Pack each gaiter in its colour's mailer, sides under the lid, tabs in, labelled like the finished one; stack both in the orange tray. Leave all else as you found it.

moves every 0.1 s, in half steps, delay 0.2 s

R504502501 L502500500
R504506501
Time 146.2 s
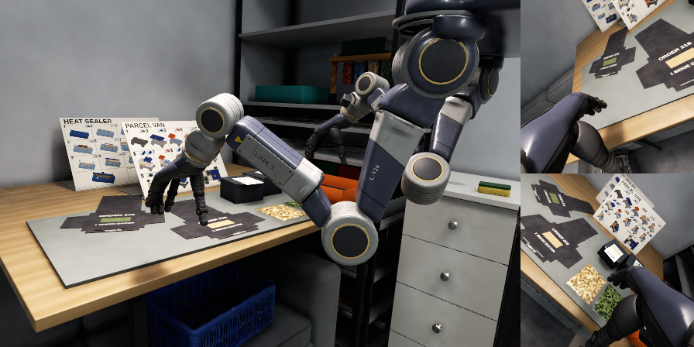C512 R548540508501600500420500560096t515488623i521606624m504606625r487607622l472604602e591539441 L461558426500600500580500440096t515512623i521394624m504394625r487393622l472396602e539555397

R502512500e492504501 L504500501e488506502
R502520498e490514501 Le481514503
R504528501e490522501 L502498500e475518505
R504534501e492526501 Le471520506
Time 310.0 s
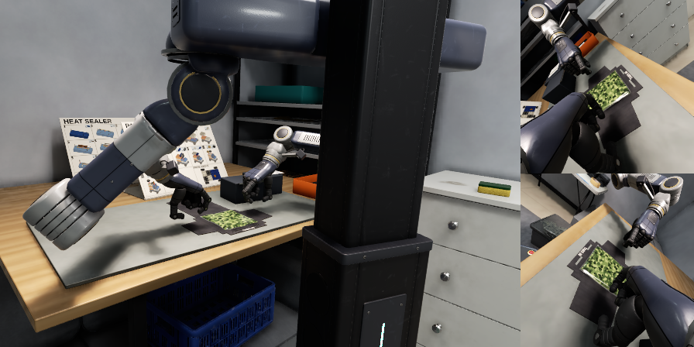C512 R499580522494600495425493434026t516519607i516575608m506543574r490540566l478539560e586537508 L454580482506600505425508435026t517481606i516424608m506456574r490460566l479461560e422550390

R447500489500494500500e453484518 L456502480500494502500e495486477 B495486486
R451500489e455482516 L456502480500494500500 B495486486
R455502490502496500500 L460502480500494500500 B496487487
R457502490502494500500 L464500483500496500500 B496488488
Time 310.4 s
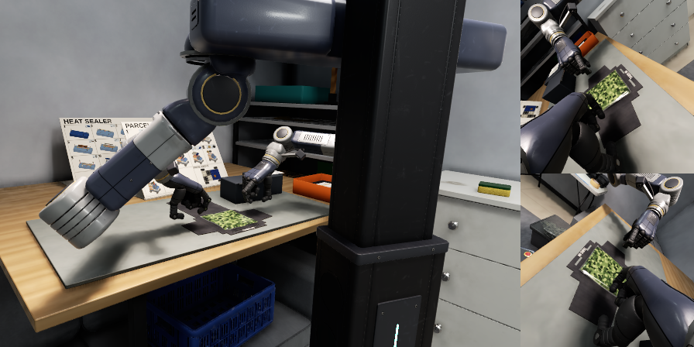C512 R499580521495600495425492435026t516519607i516575608m506543574r490540566l478539560e587535509 L454580482505600505425507434026t517481606i516424608m506456574r490460566l479461560e428548389

R461502493 L468500485500496500500 B497490489
R467500493500496502500 L469502488500496500500 B497491490
R473500494 L475502488 B497492492
R477502493500498500500 L481502489500498500500 B498493494
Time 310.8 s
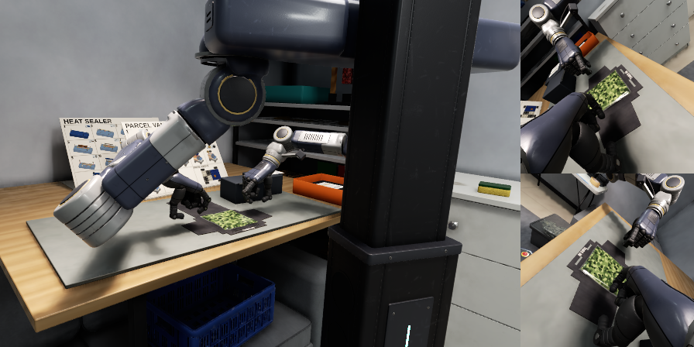C512 R499580522494600495425493435026t516519607i516575608m506543574r490540566l478539560e587534509 L454580482506600505425508435026t517481606i516424608m506456574r490460566l479461560e434548390

R485500494 L487502492 B499495496
R490500497 L493502495500498502500 B499497497
R496502499 L496502497
hold
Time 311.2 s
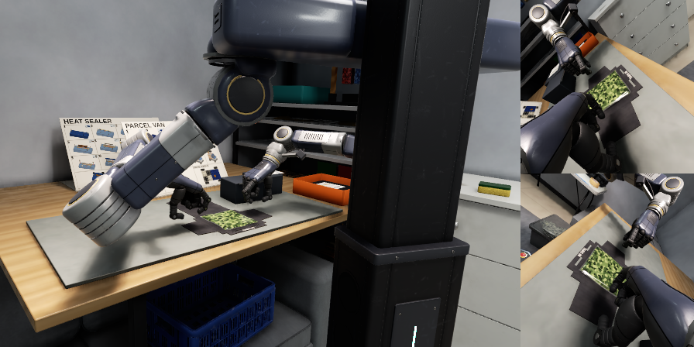C512 R499580521495600495424493435026t516519607i516575608m506543574r490540566l478539560e587533509 L454580482505600505425507435026t517481606i516424608m506456574r490460566l479461560e436548390

hold
hold
hold
R506516499 L508516499
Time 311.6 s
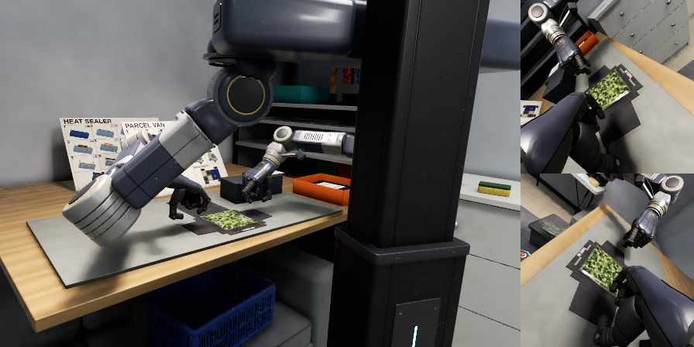C512 R499580521495600495424493435026t516519607i516575608m506543574r490540566l478539560e587533509 L454580482505600505425507434026t517481606i516424608m506456574r490460566l479461560e436548390

R510530501500498500500 L514530502500498500500
R512536502 L518536502
R512534502500498500500 L516536502500498500500
R508526501502498500500 L510526501
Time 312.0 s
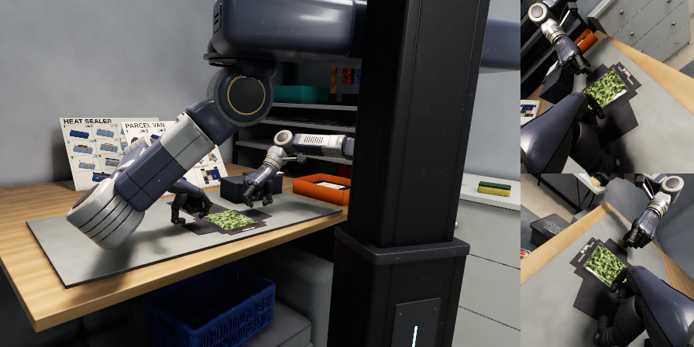C512 R500585522495600495425493434026t516519607i516575608m506543574r490540566l478539560e587535507 L456585482505600505425507434026t517481606i516424608m506456574r490460566l479461560e438550390

R504516499 L504514499
R503512496 L502510498
R502510498 L502510498
L502508498
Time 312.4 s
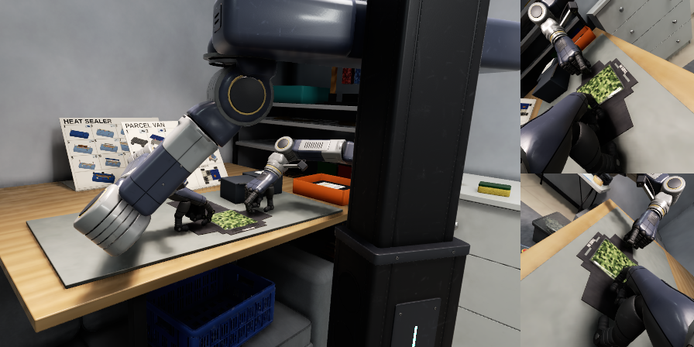C512 R501589522495600496426493434026t516519606i516575608m506543574r490540566l478539560e587537506 L457589482505600505426507433026t517481606i516424608m506456574r490460566l479461560e440552390

hold
L502508500
hold
R500506498 L504508501
R495506493 L507508505t500501501
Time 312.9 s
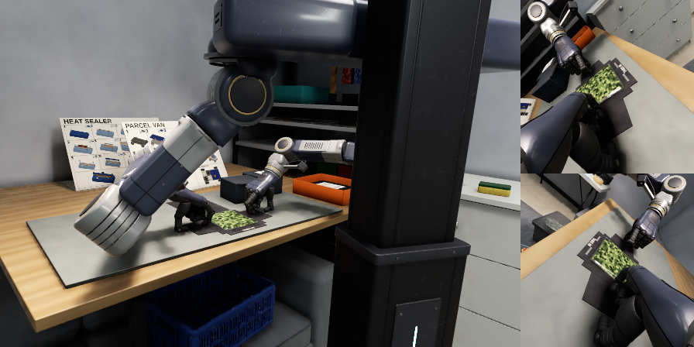C512 R501589522495600496426493434025t516519606i516575608m506543574r490540566l478539560e587537507 L457589482505600505426507433025t516481606i516424608m506456574r490460566l479461560e440552390

R491506489 L513506508
R489506488t501500500 L515506510
R491506489 L515508510
R493506491500500500500 L511508508500500500500
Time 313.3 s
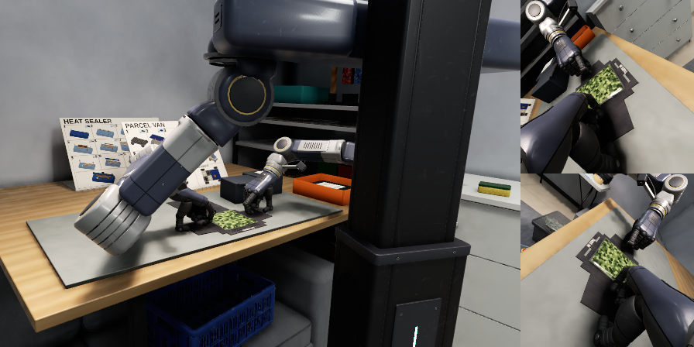C512 R500589521495600496425494434026t516518606i516575608m506543574r490540566l478539560e586537506 L458589484504600505426506433027t516482607i516424608m506456574r490460566l479461560e440552391

R493506489501498496500t500501500 L511506506498500502500
R493502489505498493500 L511504506493502507500t499498500
R493498489510500487500 L511498506488502511500t499497499
R493494489512500486500t500504499e490470515 L511494506488500514500t499496498
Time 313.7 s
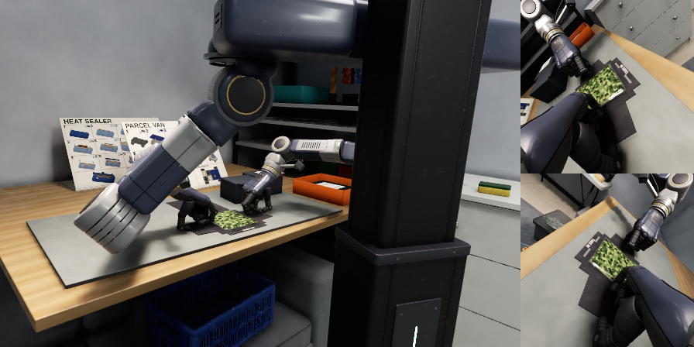C512 R499589520498600499426498433028t517516608i516575607m506543574r490540566l478539560e585536507 L459589484501600501426501433029t517484608i516425607m506456574r490460566l479461560e438551393

R495490491512500486500t499501500i500499500e488470514 L512492504488500514500t498496500i500503500l500500499
R495486491505500495500t499506499i501495499m500500498r500500498l501500498e493484507 L512486504495500505500t499491499i501508498m500500497r500500497l500500497e479480519
R495482489497498506500t499511498i501490497m500500497r500500497l501500497 L512482504505500495500t500487497i502512496l501500497
R495478489488500514500t500514497i502490497m500500497r500500497 L512478504512500486500t500487497i501508497m500500497r500500497l501499497
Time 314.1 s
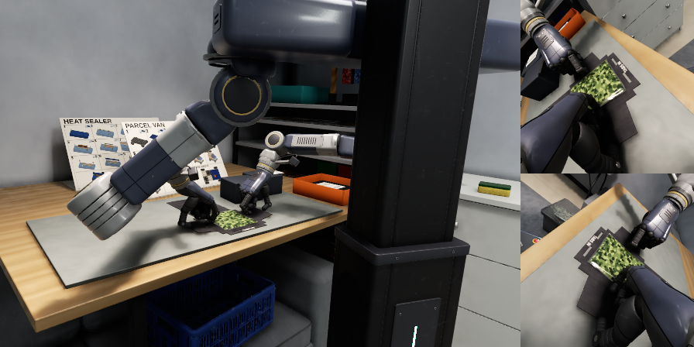C512 R499587520508600506426510434029t517514609i517573607m506543574r490540566l478539559e583532509 L459587485492599493426490433028t516485609i517428607m506456574r490460565l478461559e433547398

R493478489485500518500t499504497i499505501m500500502r500500502l500500502 L512476504517502482500t500496497i499492502m500500502r500500502l500500502
R493486489488498512500t500505497r500500502l500500502 L511484506512502488500t500495497r500500502l500500502
R495496491495498505500t499505497 Lt500495496m500500503
R495502491t500506497r500500501 Lr500500501l500500501
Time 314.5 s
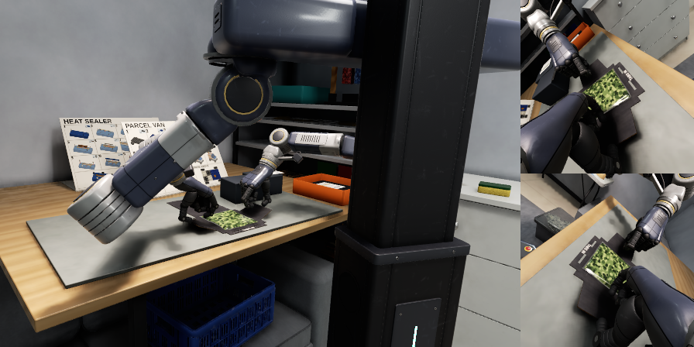C512 R498583520498600499425498433027t516515608i517572607m506543573r490540565l479539559e586533508 L460582485501600502426502433027t516485608i517428607m506457573r490460565l479461558e436549394

Ri500501501 Lt499494497
Rt499506497 Lt500495497
Rt500506497 Lt499495497
R492498487493500505500 L515498506505500495500
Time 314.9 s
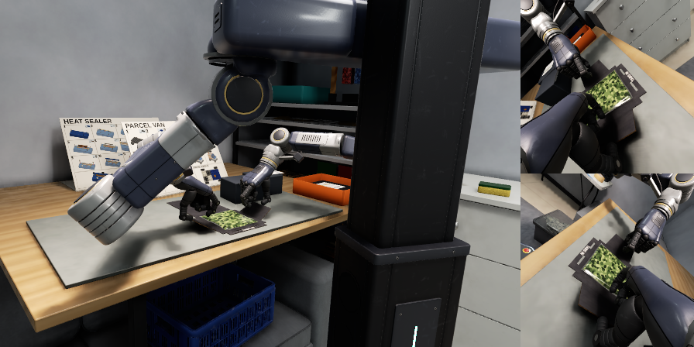C512 R498582520498600499425497434027t517517607i516575608m506543574r490540566l479539559e586533508 L459582485501600502426502433027t517482606i517425607m506457574r490460566l478461559e436549394

R488488484488500511500t500504498 L517488508510500489500
R484486482491498509500t499503498 L523484511510502489500t499498499
R483490479 L524488515
R481494477495500505500t500501500 L526492518505500493500
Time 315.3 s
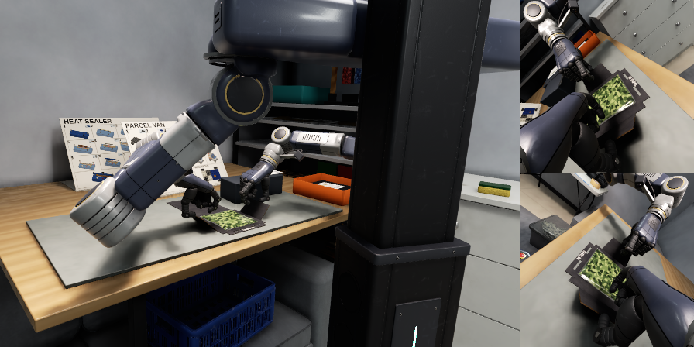C512 R496579518493600494426491434023t517521605i516575608m506543574r490540566l479539559e586534508 L462579487506600507426509433023t516479605i517425607m506457574r490460566l478461559e437550394

R481498479490500511500 L524498515508500489500t501501500
R482498481483500518500t500498501 L520498515514500484500t501502501
R486492486481500522500t500498501 L516492512519500478500
R492492487478500525500t499498501e504520488 L515494508522500475500t500502501
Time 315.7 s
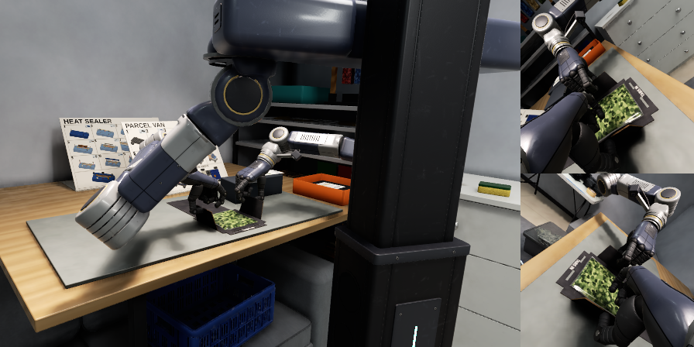C512 R492578514485598487427480434022t517522605i516575608m506543574r490540566l479539559e584537506 L466577491514598513427519435023t517479605i517425607m506457574r490460566l478461559e439553395

R492496487478500527500t499498501i500498500e502522486 L513498506524500473500t499502501i500501500
R491506489480498528500t500501500i500497499 L511504508520496472500t499499501i500502500
R492514487486492528500t501506500i501493498m500500498r500501498l500500498 L511514510512492471500t500493499i501508498m500500497r500500498l501500498e539524497
R492520485492488529500t500503500i500497499m500500497r500500497 L512520514508490473500t500495499i500505499r500500497e536522501
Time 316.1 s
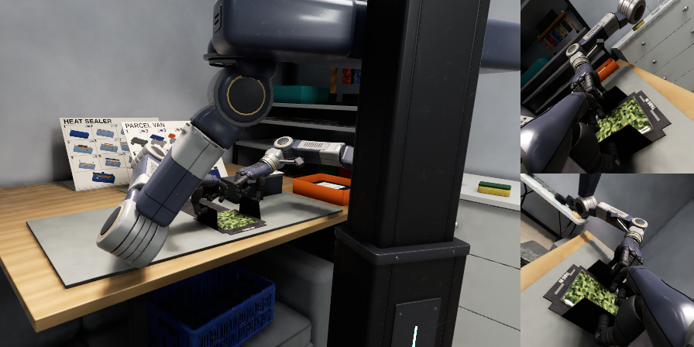C512 R489576511467590471434456439024t516519606i516573608m506543574r490540566l479539559e584542503 L469576494533590529434544439025t516481606i517426607m506457574r490460566l478461559e450560393

R490520483496488530500t500503500i500498500m500500497r500500497l500500498 L512520516504486472500m500500497l501500498e540522504
R492520483499488524500t500498501i499503501m500500502r500500502l500500502 L512520514501486476500t500502501i499497502m500500502r500500502l500500502
R494518485501488518500r500500502l500500502 L513520510499488482500t500503502r500500502l500500502
R513506506502490512500t501497501 L491506491498492488500t500504502r500500502
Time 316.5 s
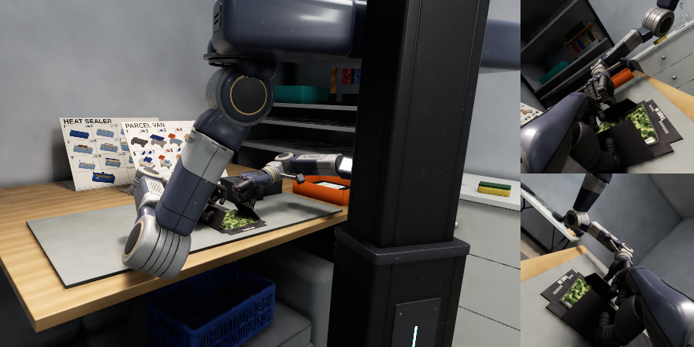C512 R486580507452580464450441436018t516523606i517570607m506543572r490540564l478539558e580546499 L472580497548580536451558436018t516476605i517430607m506457572r490460564l479461557e459565393

R542488532503494505500i500501500r500500501 L460488466499496496500t501503501i500499500r500500501l500500501
R558476546504498499500t501498500 L442478452498498502500
R564476549504498499500 L441476447496498501500e472478472
R562490547508498497500t500501500 L444488450490498503500t500499500e468474471
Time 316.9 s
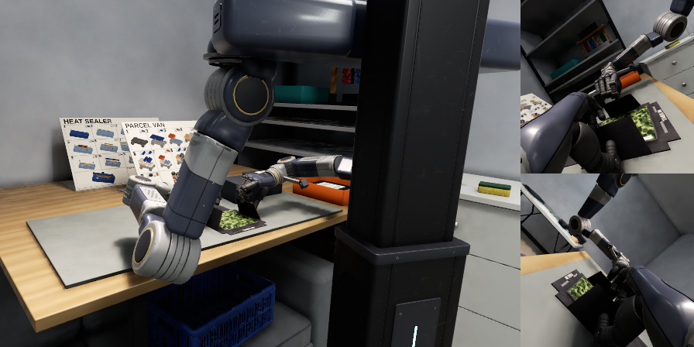C512 R493578513450578463457440432022t517520607i517573607m506543574r490540566l478539559e582545501 L465578492550578537457560433023t517480607i517428608m506456574r490460566l479461560e461565390

R556504544517498496500 L448504452483498504500e467474477
R540522530519498493500 L462522466481500507500
R522538515520502489500 L480538481480502511500
R509532505514502490500 L493532491486504510500
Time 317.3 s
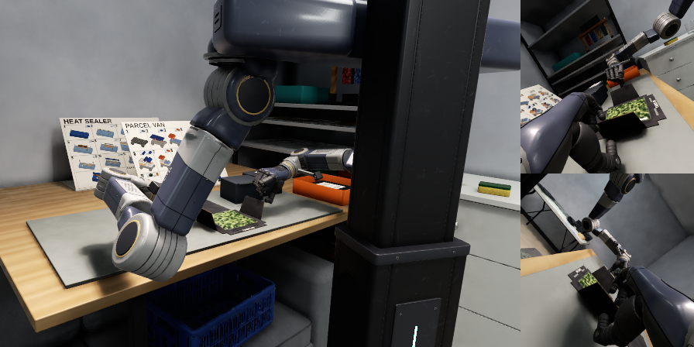C512 R504578522453583471456449426022t517521607i517573607m506543574r490540566l478539559e587542503 L454578482547583529456551426022t517479607i517428608m506456574r490460566l479461560e455560385

R504514501 L500516498
L502504498
R502502498
hold
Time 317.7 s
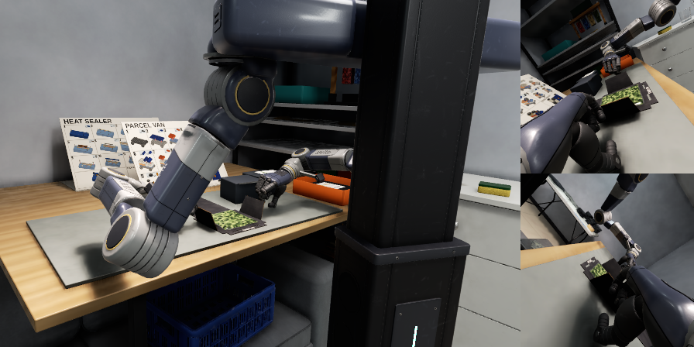C512 R505582523456587476453455424022t517521607i517573607m506543574r490540566l478539559e588542503 L453583481544587523453544424022t517479607i517428608m506456574r490460566l479461560e453559385

hold
L502502500
R504502501 L504502501
Re505490507
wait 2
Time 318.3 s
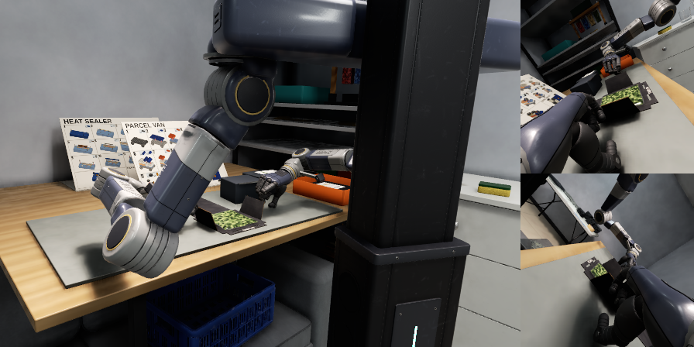C512 R506583524456587476453455424022t517521607i517573607m506543574r490540566l478539559e589542503 L453583481544587523453544424022t517479607i517428608m506456574r490460566l479461560e453559385

hold
R484502482505502497500 L520502515495500503500
R468502467509504493500 L540502532491502507500
R463502465513504492500 L544500534488504511500e466488524
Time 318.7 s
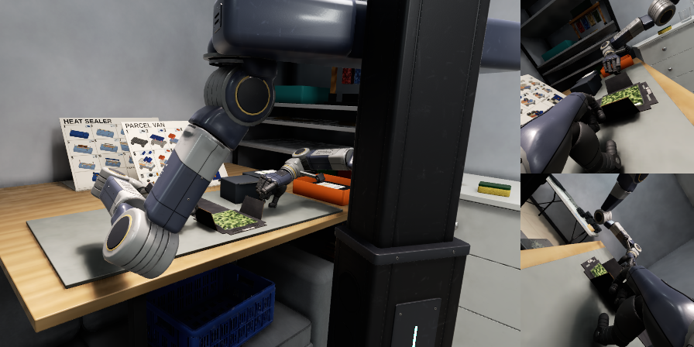C512 R504583522457587478452457423022t517521607i517573607m506543574r490540566l478539559e589542503 L454583482543588522452543423022t517479607i517428608m506456574r490460566l479461560e453559386

R466502467514504490500 L538502530486504512500e460482525
R468508469516504488500 L535508527486504512500e462482529
R472514472516506488500 L533514525486504512500
R475518476514504490500 L528516520488504511500
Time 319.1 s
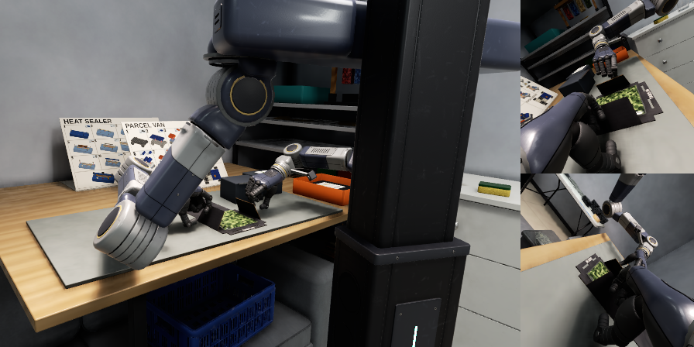C512 R497584516464593489447470421022t517521607i517573607m506543574r490540566l478539559e589543502 L462584489536593511447530421022t517479607i517428608m506456574r490460566l479461560e446557391

R480518481509502493500i500500501 L524518517491502507500i500499500
R488520486505502497500 L517522510495500503500
R495522491 L509524505498500502500
R501520496502500498500i499502502 L506518501
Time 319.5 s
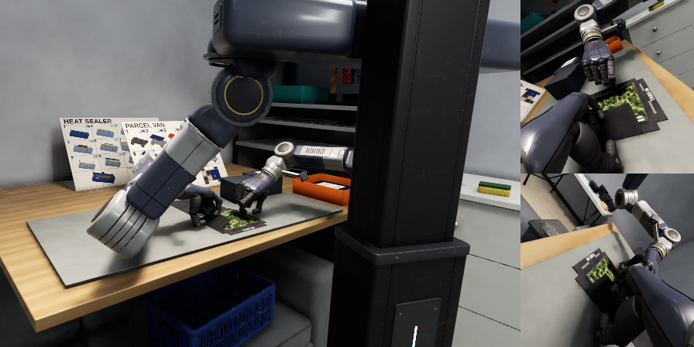C512 R492587512469595496443478421020t517522607i517571606m506543574r490540566l478539559e587544502 L467587493531595504444522420021t517479607i517428606m506456574r490460566l479461560e442556396

Ri499503503 Li499498503
R502518498i499504504 Li499497504
L502516498498502502500t500500499
Ri499505504
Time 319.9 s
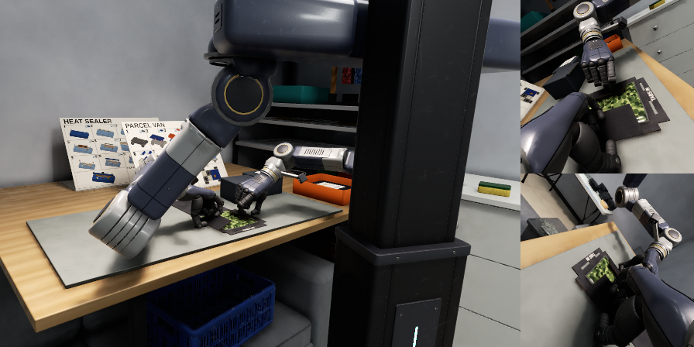C512 R492587512469595496443478421020t517522607i517570605m506543574r490540566l478539559e587544502 L467588493531595504444522420021t517479607i517429605m506456574r490460566l479461560e442556397

Ri499506505 Li499496505
L502514498t499499500
Ri498506505 Li498495506
R501518496505500495500i498507506 L504516499495502505500
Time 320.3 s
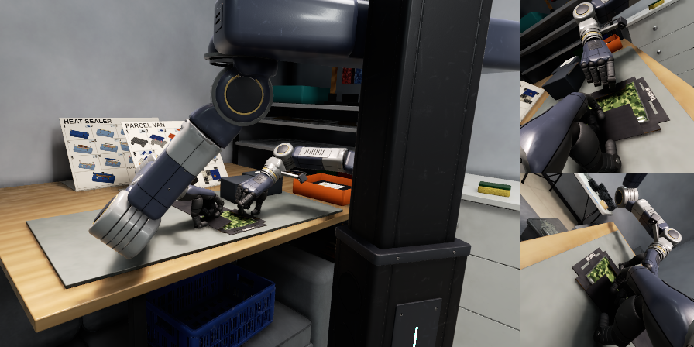C512 R492587512469595496443478421020t517522607i517571606m506543574r490540566l478539559e587544502 L467588493531595504444522420021t517479606i517429606m506456574r490460566l479461560e442556397

R499520496507500493500 L506518501493502507500i498494506
R497520494507500495500i498508506 L508520503491502505500i498493506
R497518495 L506516503
R497518495 Li498493505
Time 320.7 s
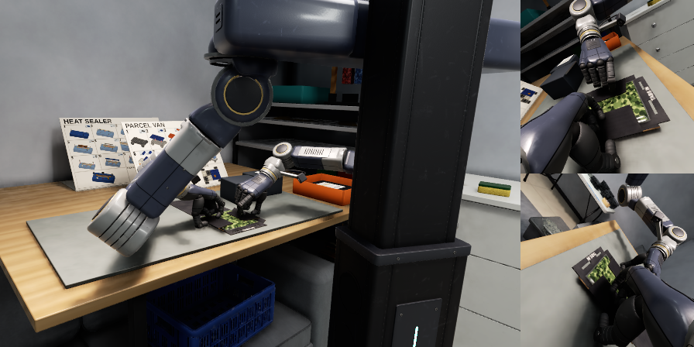C512 R492588511471596499442481420021t517522607i517572607m506543574r490540566l478539559e587544502 L468588494528596502443519420021t516479606i517429607m506456574r490460566l479461560e441555398

R499518496503500496500i498508505 Li498492505
Ri498509505 Li498491505
Ri498510505 Lt501500501
R498518498 Li498490505
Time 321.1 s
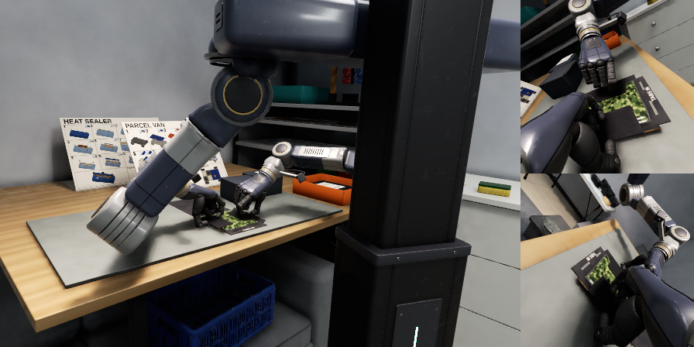C512 R491588511471596499442482421020t517522607i517571607m506543574r490540566l478539559e587544502 L468588494528596501443518420021t516479606i517429607m506456574r490460566l479461560e441555399

R497516495500498500500i498511506 L508514501500500500500
R495514493498498502500 L510512503500500498500i498489505
R495510493i498510505 L509510505501500496500
R495508493500500500500 L511506506t500499499
R495506491 L513504506
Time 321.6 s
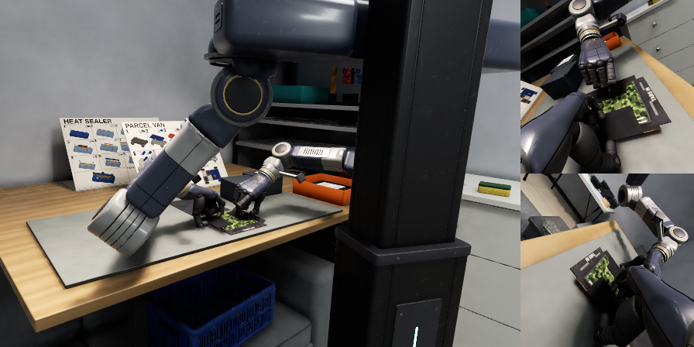C512 R490587510470595498443480420022t517521607i516574609m506543574r490540566l478539559e586544502 L468588494529596503443520420023t517480607i516427608m506456574r490460566l479461560e442556398

R493502491502500498500t499505499i499503501m500500499 L515502508498502502500t500494498i499496501
R491502489503500496500i500497499m500500498r500500498l501500499 L517500508495502503500t501487496i501509497m500500498r500500497l500500498
R490500486503500496500i501495498l501500498 L515500506t502480494i503519493m500500497l501500497
R490500486m500500498r500500497 L513500506498500502500t502478493i503520492m500500497r500500497
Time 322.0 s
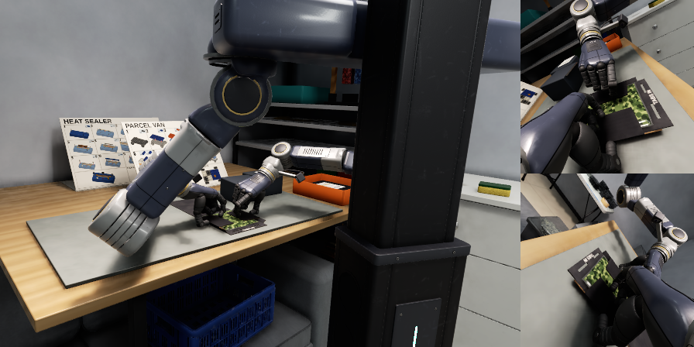C512 R490587510470595498442481421028t518519607i515580611m506543574r490540566l478539559e586544502 L469587495529596502443519420026t516480606i515421610m506456574r490460566l479461560e440555400

R492500487502498500500m500500498 L513498506t501500500i499495500m500500499r500500499l501500500
R493504489502498500500t499509499r500501499 Lt502504501i498489503m500500502r500500502l500500502
Rr500501499 Lt501511503
Rt500507498i500498499m500500499l500501499 Lt501508503m500500503
